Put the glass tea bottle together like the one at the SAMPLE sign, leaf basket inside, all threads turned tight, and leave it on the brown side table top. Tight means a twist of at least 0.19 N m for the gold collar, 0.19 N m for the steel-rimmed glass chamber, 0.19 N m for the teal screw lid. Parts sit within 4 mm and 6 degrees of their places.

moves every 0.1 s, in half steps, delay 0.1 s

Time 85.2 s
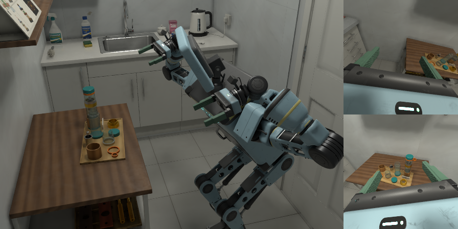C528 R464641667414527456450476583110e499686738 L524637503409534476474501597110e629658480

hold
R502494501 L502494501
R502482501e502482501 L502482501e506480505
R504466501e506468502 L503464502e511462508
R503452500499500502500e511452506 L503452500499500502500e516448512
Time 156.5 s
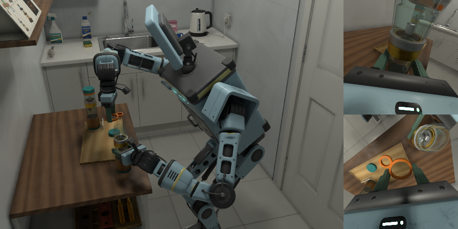C528 R434677575500600500512500401059e429630652 L441708559433516573574500568057e546718492

R529464426502408501500e524490423
R529482422499408502500e523502420
R528498423499412502500e524512423
R521512443500432500500e519514442
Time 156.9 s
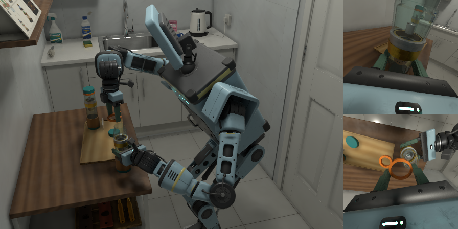C528 R440672559499600501572501430059e435630635 L441708559433516573574500568057e546718492

R512514464500454500500
R504512485497478500500
hold
R500500500500500500500
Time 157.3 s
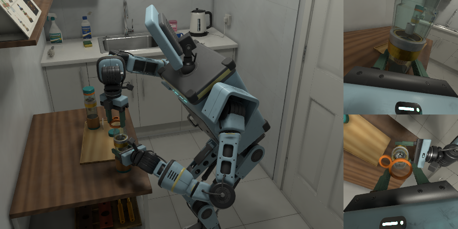C528 R442674554499600499585500447059e436632630 L441708559433516573574500568057e546718492

hold
hold
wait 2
R502504504502500497500
R504506508508500493500
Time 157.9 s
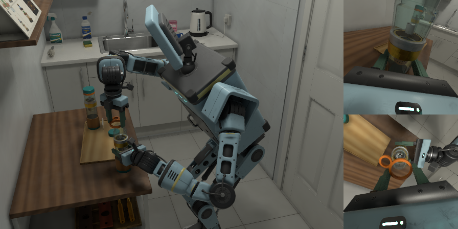C528 R442674554500600500585500447059e436632630 L441708559433516573574500568057e546718492

R506508509509500492500
R505510506510500493500
R504510505509500494500
R502512504
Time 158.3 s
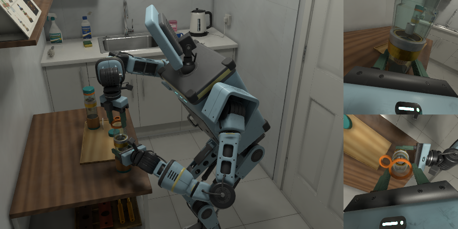C528 R443676556505600507585499447059e436633628 L441708559433516573574500568057e546718492

R502510504
R502506504
R504502505
R502502507
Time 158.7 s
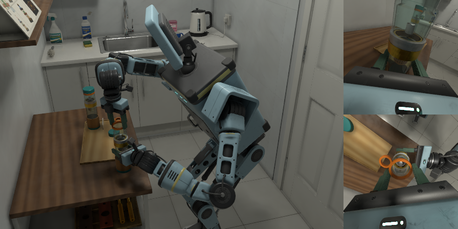C528 R444678557506600508585500447059e436634629 L441708559433516573574500568057e546718492

R502502504496500502500
R500504500491500506500
R498506499487500507500
R498510499490500507500
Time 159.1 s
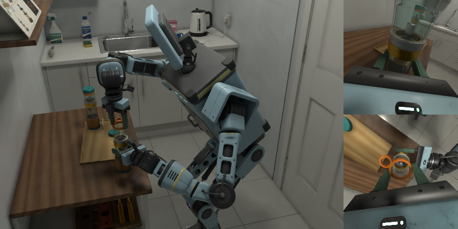C528 R444678557503600504585500447059e434634632 L441708559433516573574500568057e546718492

R498512499495500504500
R498512499497500500500
R498512499
R500512500
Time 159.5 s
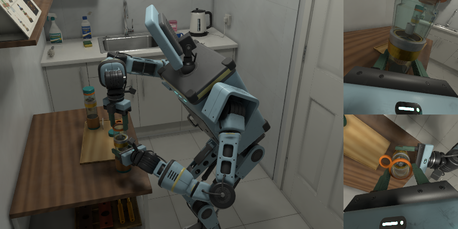C528 R444681557501600499585499447059e433635633 L441708559433516573574500568057e546718492

R500510500
R500508500
hold
R498502499
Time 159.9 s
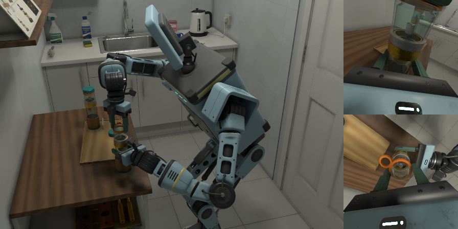C528 R444683557501600499585499447059e433636633 L441708559433516573574500568057e546718492

hold
hold
R500502500500500500511
hold
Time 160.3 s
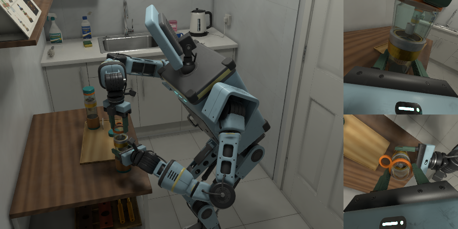C528 R444683557501600500585499447065e433636633 L441708559433516573574500568057e546718492

hold
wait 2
R499490502
R499478502
R496468509
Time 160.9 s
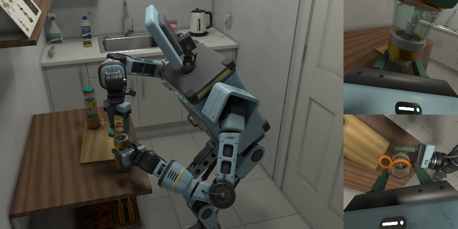C528 R444681557501600499585499447070e433635633 L441708559433516573574500568057e546718492

R492464524
R483474552500502500500
R475490582e475492582
R470506603500502500500
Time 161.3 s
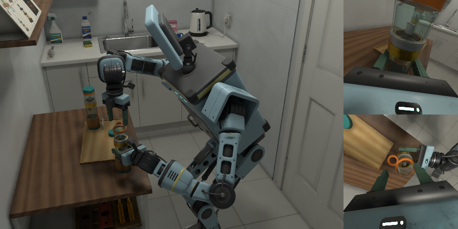C528 R442676565500600499584499446070e430633644 L441708559433516573574500568057e546718492

R468518609
R466532610502502501500
R466540610e488526612
R468546609503502500500e496528610
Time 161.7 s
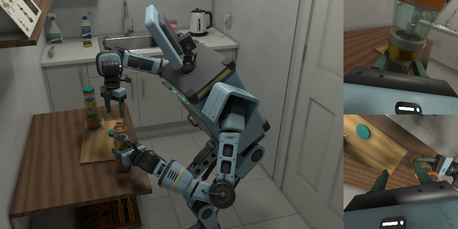C528 R435680589500600499584500445070e426637668 L441708559433516573574500568057e546718492

R468550604501504498500e503536608
R470556603e511538604
R469562600502502501503
R472572592502502501500
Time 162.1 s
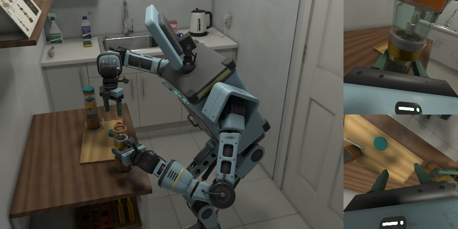C528 R428692611500600499583500444071e428645691 L441708559433516573574499568057e546718492

R474580583
R478584569500502500500
R484584551
R491568528502502501500e512522527
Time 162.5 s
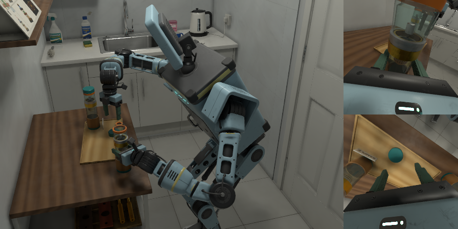C528 R423709628500600499582500442073e433655706 L441708559433517573574500568057e546718492

R496546512
R498524503
hold
hold
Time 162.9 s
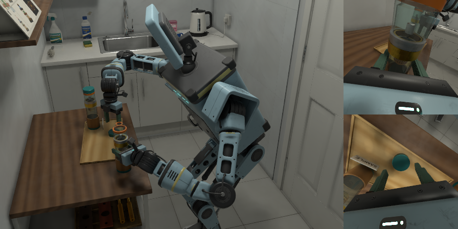C528 R423718631500600500581500442073e434657707 L441708559433517573574499568057e546717492

hold
hold
R498514496
R498530493500500497500
R498546496
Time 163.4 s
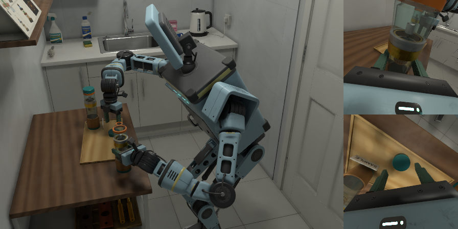C528 R423720630500600500581500442073e433658706 L441708559433516573574500568057e546717492

R498556499
R498550499
R498534499
R500516500
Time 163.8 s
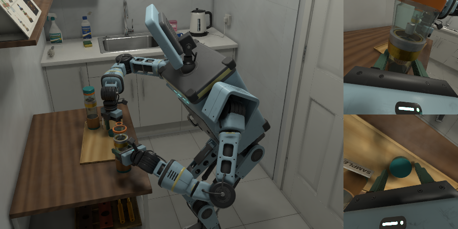C528 R422730630501600500581499442073e433663705 L441708559433516573574500568057e546717492

hold
hold
R500500500500500500475
hold
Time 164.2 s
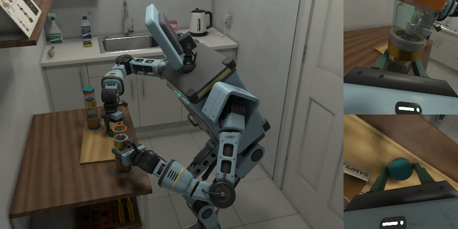C528 R422731630501600500581499442073e433663705 L441708559433516573574500568057e546717492

hold
hold
hold
hold
R498486499500498500500
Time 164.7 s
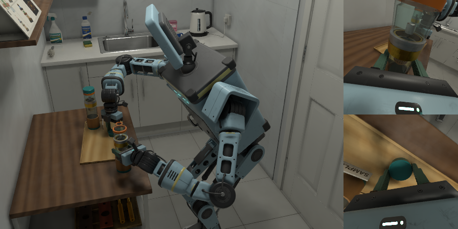C528 R422731630501600500581499442059e433663705 L441708559433516573574499568057e546717492

R500470497500496500500
R504444485500492500500e495472494
R507422470500490500500e487462475
R513408450500486500500
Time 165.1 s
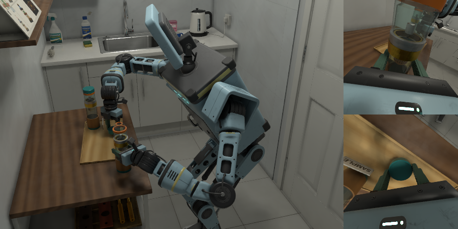C528 R423722628500600500584500445059e432658703 L441708559433516573574500568057e546718492

R518402436500484500500
R520402425500484500500
R522410419500484500500
R524414413500484500500e483446409
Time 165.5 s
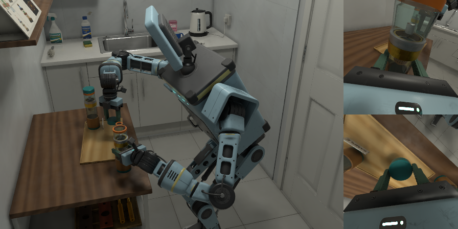C528 R427702614500600500589500455059e427649689 L441708559433516573574500568057e546718492

R525418408500484500500
R526426404500484500500
R528434401500484500500
R529438396500484500500
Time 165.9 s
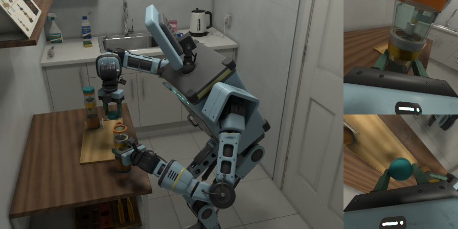C528 R432684593500600500594500467059e425639667 L441708559433516573574500568057e546718492

R528446393500484500500e518466391
R529456389500484500500e528468388
R529468386499484502500e535478388
R528484393497486500500e537490395
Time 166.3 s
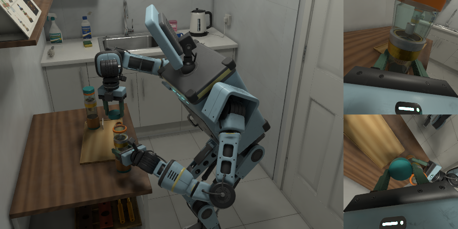C528 R439673570500600501598500478059e431632642 L441708559433516573574500568057e546718492

R524496405497488500500e538496411
R517506432499490502500
R508512460499494502500
R502508484
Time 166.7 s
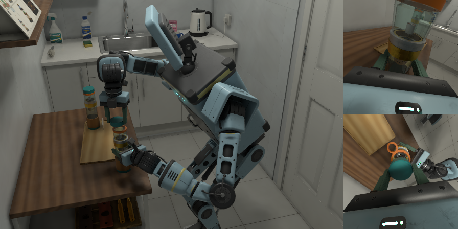C528 R444673552500600501599500487059e437632627 L441708559433516573574500568057e546718492

hold
hold
hold
hold
R499506512504500498500
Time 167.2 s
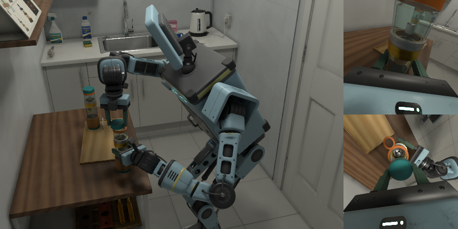C528 R444673551500600500599500487059e437633627 L441708559433516573574500568057e546718492

R500510520510498497500
R500512523511498496500
R501510518510500497500
R500510513
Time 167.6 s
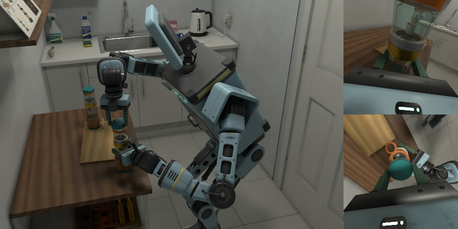C528 R444675555502600506599499488059e437634627 L441708559433516573574500568057e546718492

R500508507
R501506506
R501504506
R501502506
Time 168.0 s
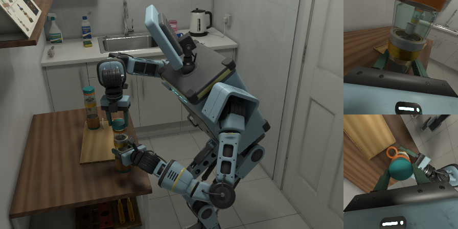C528 R444676557502600507599499487059e436634629 L441708559433516573574500568057e546718492

R501502506
R500504503494500501500
R499504502489500502500
R498504499489500502500
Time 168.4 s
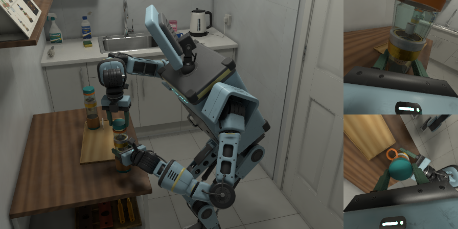C528 R444677557501600504599499487059e434635631 L441708559433516573574500568057e546718492

R500506497492500501500
R500506497
R498504499
R498504499498500499500
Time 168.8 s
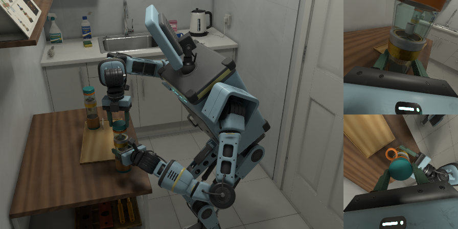C528 R444678557501600500599499487059e433635633 L441708559433516573574500568057e546718492

hold
hold
R498504499500550500500
R498504499500598500500e504484505
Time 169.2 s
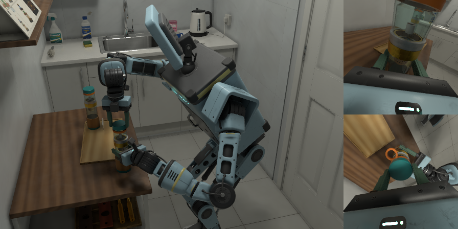C528 R444678557501600499599499484059e433635633 L441708559433516573574500568057e546718492

R500504500498616499500
R499504502498618499500
R497504500498618499500e506478505
R498504499500618500500
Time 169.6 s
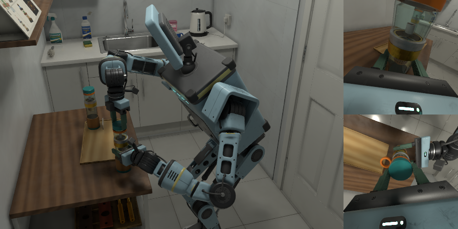C528 R444678557499600499552499415059e435630634 L441708559433516573574500568057e546718492

R498504499500618500500
R500504500498616499500
R500504500498616499500e512474501
R500504500500618500500
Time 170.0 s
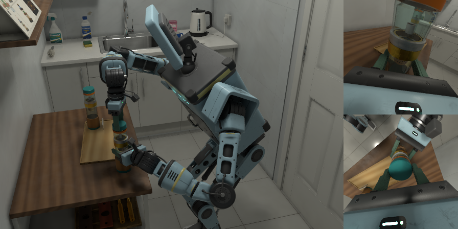C528 R444678557499600500468500405059e437626634 L441708559433516573574500568057e546718492

R498504499500618500500
R498504499498618499500
R500504500498618499500e514474498
R500504500500618500500
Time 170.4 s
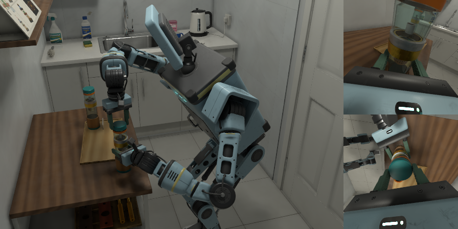C528 R444679557499600501407500464059e439621634 L441708559433516573574499568057e546718492

R500504500500616500500
R498504499501616498500
R498504499501618498500e520474497
R500504500498618499500
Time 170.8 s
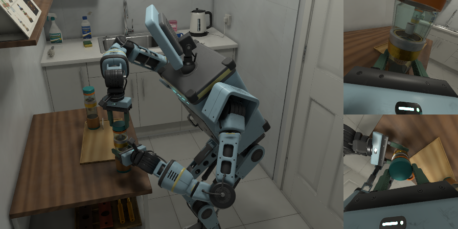C528 R444679557500600502412500548059e443615633 L441708559433516573574499568057e546718492

R498504499498616499500
R498504499500616497500e526470495
R500504497500618497500
R500504497500618500500
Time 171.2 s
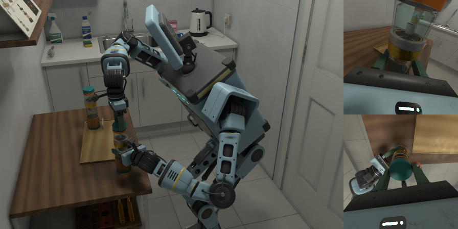C528 R444679557502600501480499598059e449609633 L441708559433516573574499568057e546718492

R498504499500618500500
R498504499498610499510
R498504499498568499508
R498504499500524500500
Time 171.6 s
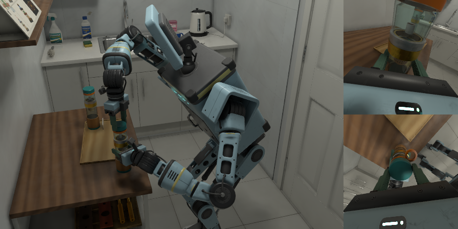C528 R444679557502600500558499582067e454604631 L441708559433516573574500568057e546718492

hold
R500500500500492500500
R502500501499450502500e460532512
R500502500499406502500e421576521
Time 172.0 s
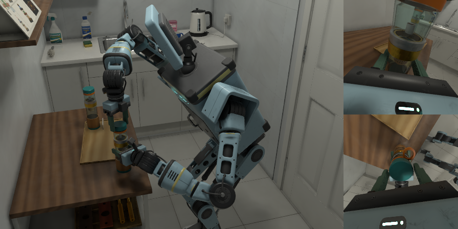C528 R445679557502600500556499583067e451607632 L441708559433516573574500568057e546718492

R494502501499386502500e428580515
R494500501499384502500
R500498500499382502500
R500500500499382502500
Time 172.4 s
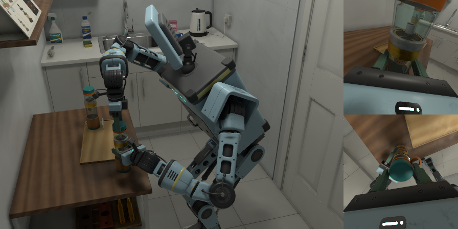C528 R444679557501600500476501597067e440620634 L441708559433516573574500567057e546718492

R497502500499382502500
R500502500499382502500
R500500500499382502500
R500500500499382502500e491520498
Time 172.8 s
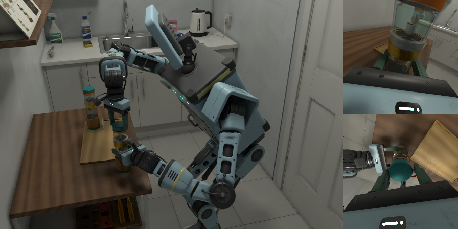C528 R444679557501600500410501543067e436626634 L441708559433516573574500568057e546718492

R500502500499382502500
R500502500499382502500
R500500500500386503500e497510498
R500500500502390501500
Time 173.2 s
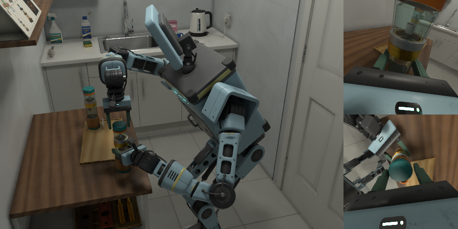C528 R444679557501600499409500458067e435630634 L441708559433516573574500568057e546718492

R500500500500388500500e497510498
R498502499500384500500
R498500499499382502500
R500502500499382502500
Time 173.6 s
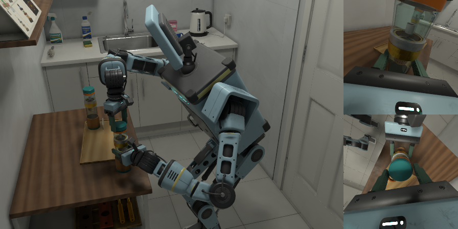C528 R444679557500600500472500404067e434633633 L441708559433516573574500568057e546718492

R499500502499382502500
R499500502502384501500e497514498
R500500500502420501500
R500502500500468500500
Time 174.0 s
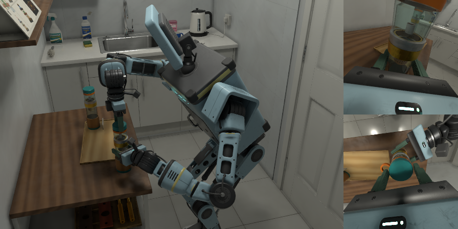C528 R444679557500600500553500415067e433636633 L441708559433516573574500568057e546718492

R498502499500494500500
R498500499
R500500500500500500481
R500498500
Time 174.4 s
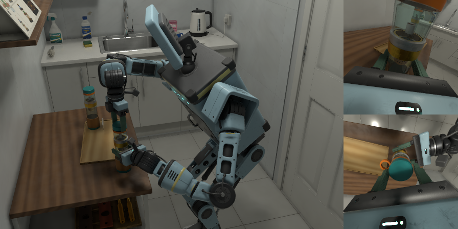C528 R444679557500600500558500419067e433637633 L441708559433516573574500568057e546718492

R501496498500504500500
R501496498500540500500
R500496500500584500500
R500496500500608500500e506480502
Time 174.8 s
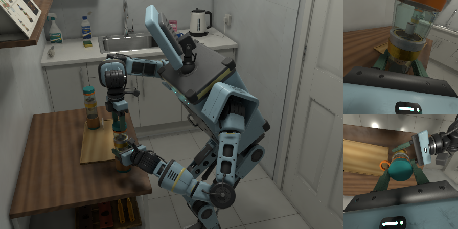C528 R444679557500600500541500409059e433635633 L441708559433516573574500567057e546718492

R500496500500612497500
R500496500500614497500
R500496500500614500500e509474502
R501496498500614500500
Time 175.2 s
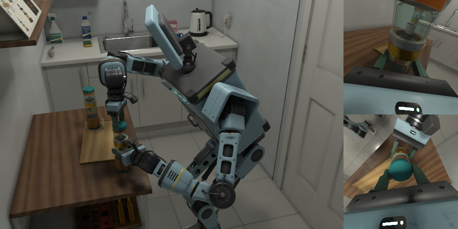C528 R444680557500600500459500409059e434631633 L441708559433516573574499567057e546718492

R501496498500614500500
R501496498498614499500
R501496498498614499500e510474503
R501496498500614497500
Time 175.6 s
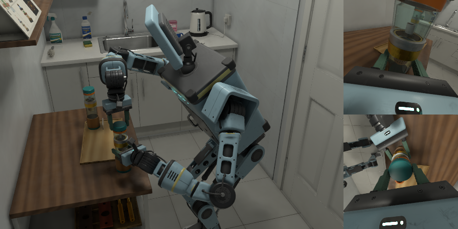C528 R444680557500600500405500470059e436627634 L441708559433516573574499567057e546718492

R501496498500614497500
R501496498498614499500
R501496498498614499500e514472501
R501496498500614497500
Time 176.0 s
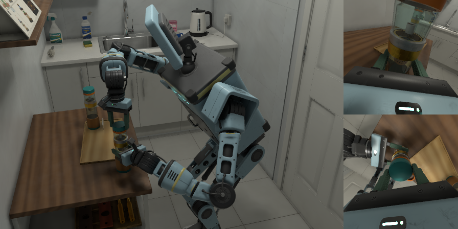C528 R444680557500600501414499552059e439622634 L441708559433516573574499568057e546718492

R500496497498614499500
R500496497498614499500e519470502
R500496497497612498500
R498496499497600498500e508486503
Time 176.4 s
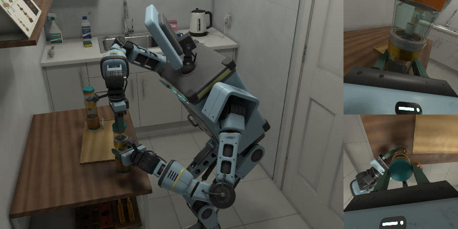C528 R445680557500600501482499598059e443616634 L441708559433516573574499568057e546718492

R498496499498586499500e496504505
R498496499497566500500e488514506
R498496499497550500500
R498496499497536500500
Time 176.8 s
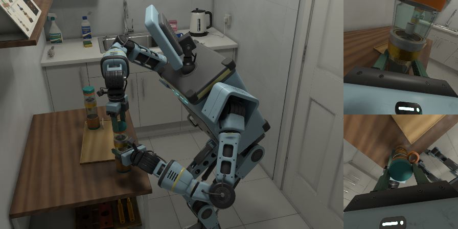C528 R445680557500600501538499592059e442617634 L441708559434516573574500567057e546718492

R500496497497526500500
R500496497497516500500
hold
hold
